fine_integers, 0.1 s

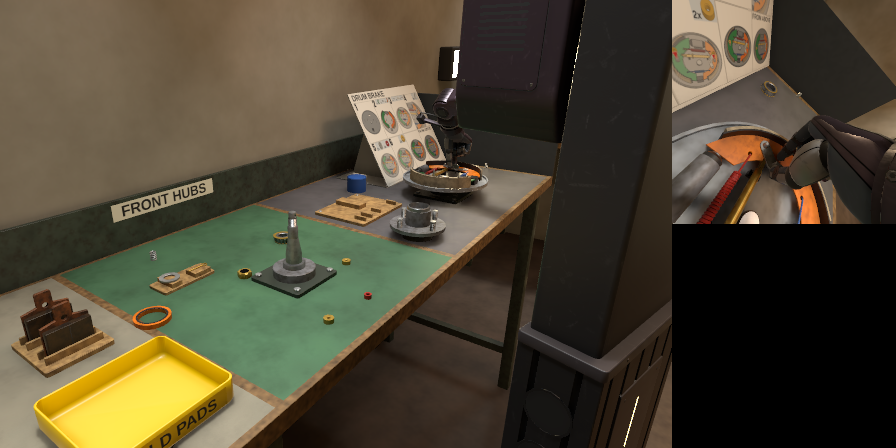R 542 -486 79, -1 3 -100, 25 -97 -3, 3, tips 13 28 105, 13 51 105, 6 37 58, -8 34 52, -19 34 47. Base. Camera -310 616 412, 73 -58 -36, -62 -79 0
54226,-48620,7940,-30841,-3942,53,347,1273,2776,10504,1317,5099,10532,561,3667,5837,-828,3409,5176,-1862,3383,4696,0,0,0

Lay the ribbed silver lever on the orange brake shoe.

54252,-48611,9755,-30841,-3938,40,337,1270,2788,10503,1259,5099,10541,559,3662,5841,-832,3399,5172,-1830,3385,4641,9,-20,1
